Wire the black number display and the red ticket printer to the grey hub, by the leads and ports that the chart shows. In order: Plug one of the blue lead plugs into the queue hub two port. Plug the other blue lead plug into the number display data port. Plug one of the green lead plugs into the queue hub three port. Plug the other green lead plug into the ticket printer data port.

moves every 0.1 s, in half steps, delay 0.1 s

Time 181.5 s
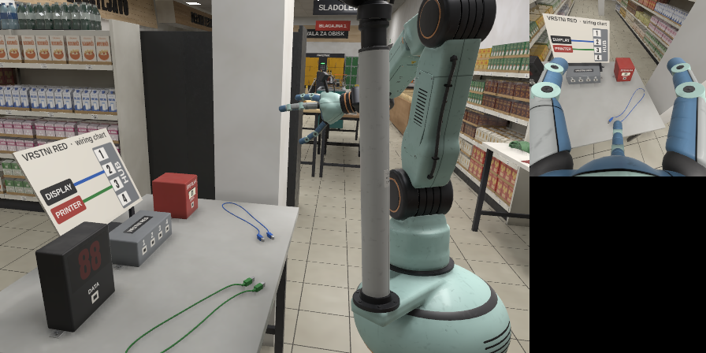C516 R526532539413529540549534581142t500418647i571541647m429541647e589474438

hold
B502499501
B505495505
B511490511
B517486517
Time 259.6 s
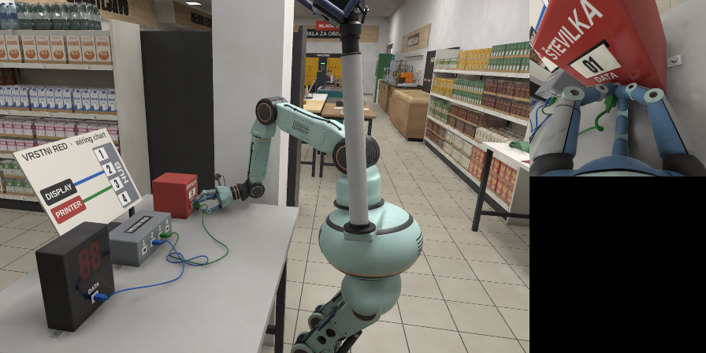C516 R433634613407521470505589545006t500487644i504502641m494514644e508539612

R521500493i497500497
R524498494t500501499
R520498496i497499498
R516500496
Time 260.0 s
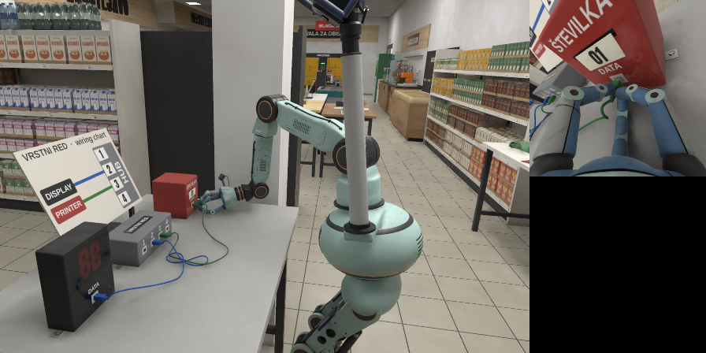C516 R437634612406522475508588546006t500487643i502503639m492514644e509537612

Ri498499499
Rt500501501i502501501m499500500
Rt500498502i508504505m496498501
Rt500496503i511505507m494497502
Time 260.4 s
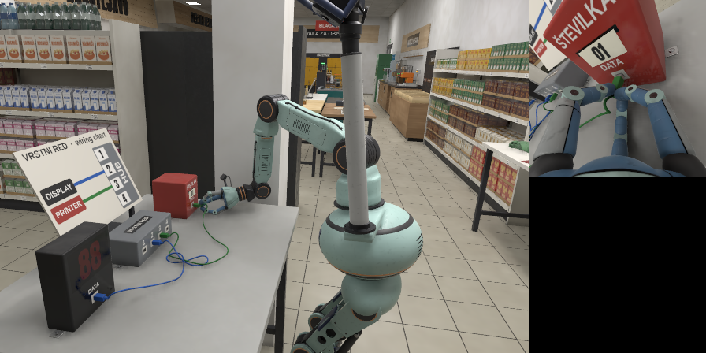C516 R439634611406522475508588546005t500488644i502503639m491513644e509536612

R499500498t500500503i507502507m498494502
R498498492501502502500
R497498490t500504500i499499501m503496500
R499500494501502502500t500506500i496498500m500499500
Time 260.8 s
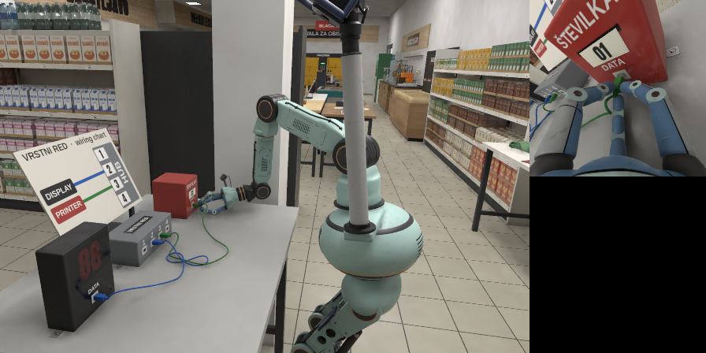C516 R439634611405521475508588546012t500486647i511506647m487508647e509536612

Rt500503499i497498499m502498499
Rt500506497i492495496m508494496
R498500501t500509494i487492491m514491492
R499500503t500512494i485491491m515490491
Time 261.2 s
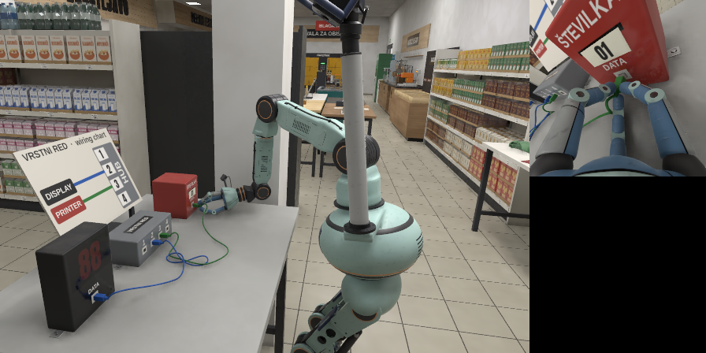C516 R438634610405521476507588547008t500489647i510506647m489508647e509536611

R498500505
R494500506
R489500506
R488500507
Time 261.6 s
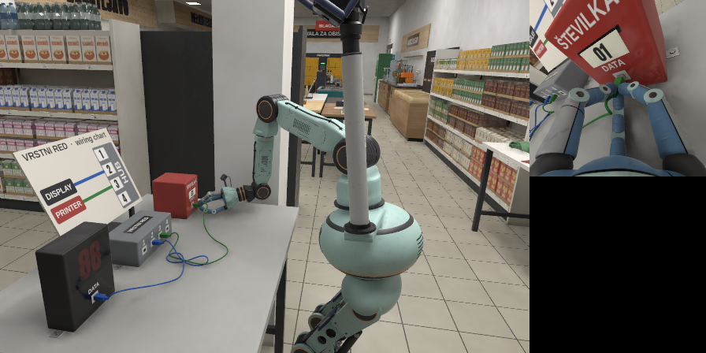C516 R438634611405520476507588547006t500489646i508505646m490507646e509537612

R483500507500500500500
R481502506
R481502506
R482500505
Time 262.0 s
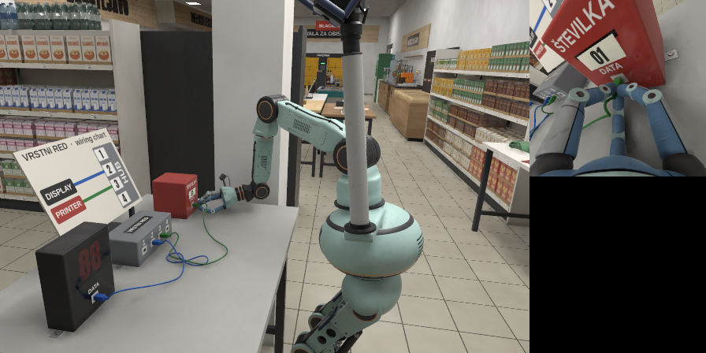C516 R437634612405520476507588546005t500489646i505504645m489508646e509537612

R486500503
R486500503
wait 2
R491500500
R496500500
